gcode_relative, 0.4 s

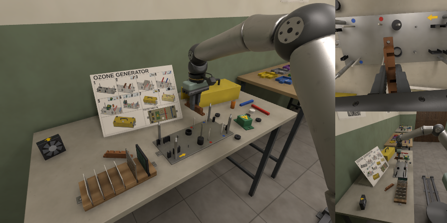R 631 -172 152, 0 0 -100, -3 100 0, 15. Base. Camera 137 275 511, 73 -46 -51, -53 -84 -1

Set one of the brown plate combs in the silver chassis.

G91 G1 X-16.2 Y-83.9 Z-30.8 A-0.3 B-0.1 C-1.8 S1.0
